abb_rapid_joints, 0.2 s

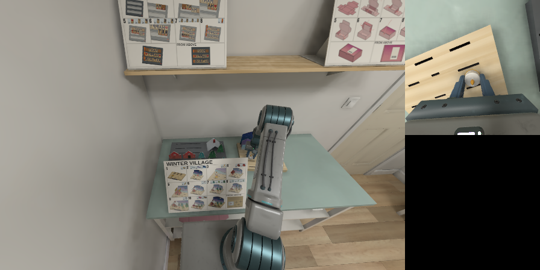R joints 21 56 -3 88 5 36 -6, 587 -225 45, 0 0 -100, 35 94 0, 33. Torso joints 593. Base. Head -3 43. Camera 6 146 810, 73 -4 -68, -5 -100 0
MoveAbsJ [21.0,55.6,-3.2,88.1,4.6,36.4,-5.8], vmax, fine, tool0;
g_MoveTo 33.5;
Set_torso [593.3];
Set_base [0.0,0.0,0.0];
Set_head [-2.8,43.0];

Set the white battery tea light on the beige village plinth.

MoveAbsJ [20.9,55.7,-3.2,88.0,4.6,36.3,-5.8], vmax, fine, tool0;
g_MoveTo 50.5;
